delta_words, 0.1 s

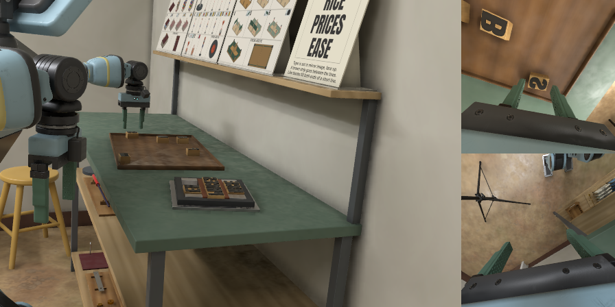R -267 292 828, 0 100 0, 5 0 100, 110. L -343 356 1955, -1 100 0, -91 -1 -42, 52. Base. Camera 410, 2 22 98, 100 -8 0

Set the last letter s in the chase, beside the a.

R right 0 L right 1 down 1 tipaway 0 B500500500
